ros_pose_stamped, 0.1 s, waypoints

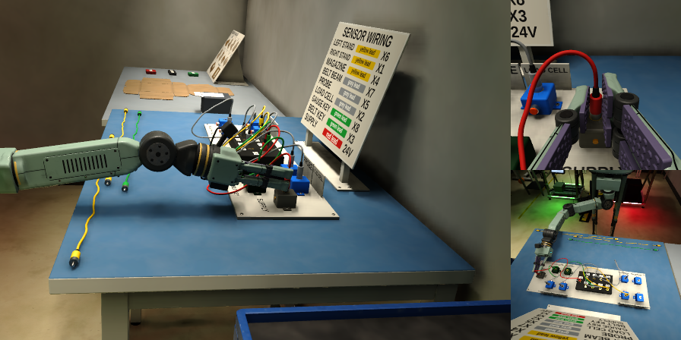R 970 -350 70, 98 0 -19, 0 -100 0, 12. Base. Camera 715 -1257 397, 21 92 -32, 98 -19 9
pose: {position: {x: 0.9697, y: -0.3500, z: 0.0699}, orientation: {x: -0.771, y: 0.002, z: -0.636, w: 0.002}}
gripper: {position: 0.0116}
base: {forward: 0.0000, left: 0.0000, turn_left: 0.000}

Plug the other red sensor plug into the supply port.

pose: {position: {x: 0.9701, y: -0.3507, z: 0.0706}, orientation: {x: -0.772, y: 0.002, z: -0.636, w: -0.002}}
gripper: {position: 0.0198}
base: {forward: 0.0002, left: -0.0002, turn_left: 0.000}
